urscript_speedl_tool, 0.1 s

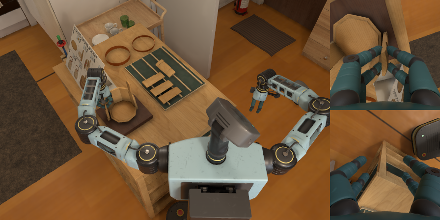R 434 1228 868, -1 100 1, -36 1 -93, 64, tips 19 -40 131, 19 40 131, -19 40 131, -19 -40 131. L -374 1168 858, -4 100 -2, -96 -4 -29, 4, tips 18 9 131, 19 -11 131, -19 -10 131, -19 10 130. Base. Camera 1328, -4 82 57, 100 5 0

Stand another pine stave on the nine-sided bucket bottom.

speedl(in_tool([0.000, 0.000, 0.000, 0.00, 0.00, 0.00]), a=5) # right
rq_move(107) # right
set_thumb([0.000, 0.000, 0.000]) # right
set_index([0.000, 0.000, 0.000]) # right
set_middle([0.000, 0.000, 0.000]) # right
set_ring([0.000, 0.000, 0.000]) # right
speedl(in_tool([0.004, -0.015, 0.015, 0.00, 0.00, 0.00]), a=5) # left
rq_move(255) # left
set_thumb([0.000, 0.000, 0.000]) # left
set_index([0.000, 0.000, 0.000]) # left
set_middle([0.000, 0.000, 0.000]) # left
set_ring([0.000, 0.000, 0.000]) # left
set_base([0.000, 0.000, 0.00])
